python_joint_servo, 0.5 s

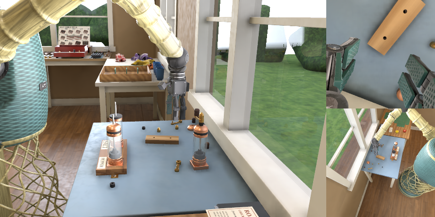R joints 123 11 45 99 -55 -55 43, 723 44 928, -1 -1 -100, -33 94 0, 70. Torso joints 613. Base. Camera 711 -1111 1310, -3 95 -30, 100 4 1
arm.servo_j([2.155, 0.196, 0.793, 1.723, -0.964, -0.956, 0.755])
arm.gripper.move(0.070)
torso.move(0.613)
base.move(0.000, 0.000, 0.000)

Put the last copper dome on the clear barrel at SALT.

arm.servo_j([2.005, 0.007, 0.838, 1.423, -0.929, -1.006, 0.721])
